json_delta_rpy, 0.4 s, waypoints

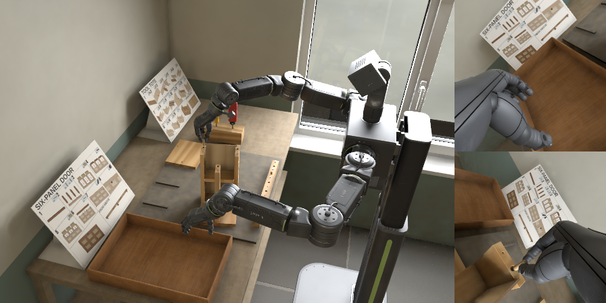R 655 98 1136, 1 1 -100, 82 57 1, 0, tips 13 31 104, 13 47 106, 5 37 55, -9 35 48, -18 35 44. L 538 482 1050, -1 -1 -100, -100 0 1, 61, tips 12 -2 105, 18 -76 105, 3 -76 105, -11 -77 102, -23 -78 91. Base. Camera 168 1482 2134, 22 -78 -58, -96 -28 2

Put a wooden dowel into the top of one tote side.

{"right": {"position": {"x": 0.6, "y": -0.5, "z": -10.2}, "rotation": {"roll": 2.6, "pitch": -1.9, "yaw": 0.0}, "thumb": {"thumb_x": 0.8, "thumb_y": 8.7, "thumb_z": -2.9}, "index": {"index_x": 1.4, "index_y": -8.9, "index_z": -3.0}, "middle": {"middle_x": -0.1, "middle_y": -0.1, "middle_z": -0.2}, "ring": {"ring_x": -0.2, "ring_y": 0.1, "ring_z": -0.1}, "little": {"little_x": 0.3, "little_y": 0.0, "little_z": -0.2}}, "left": {"position": {"x": 0.1, "y": -0.1, "z": 0.0}, "thumb": {"thumb_x": 0.0, "thumb_y": 0.7, "thumb_z": 0.2}, "middle": {"middle_x": 0.0, "middle_y": -0.2, "middle_z": 0.0}, "ring": {"ring_x": 0.0, "ring_y": -0.2, "ring_z": 0.0}, "little": {"little_x": -0.1, "little_y": -0.6, "little_z": 0.1}}, "base": {"forward": -0.1, "left": 0.1, "turn_left": 0.0}}
